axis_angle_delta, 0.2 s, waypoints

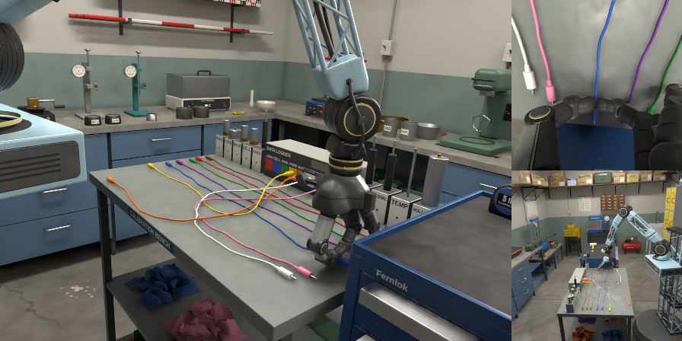R 527 -376 865, 2 -1 -100, 100 -9 2, 0, tips 0 -14 158, 30 118 163, 0 8 160, -30 116 164. Base. Camera -106 -686 1242, 74 61 -29, 65 -76 6

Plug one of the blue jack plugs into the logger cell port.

position: 0.0 0.0 1.3; gripper: 0.1; thumb: 0.0 0.4 -0.2; index: 0.0 -0.6 0.4; middle: 0.0 -0.6 -0.3; ring: 0.0 -0.3 0.2
base: 0.0 0.0 0.0
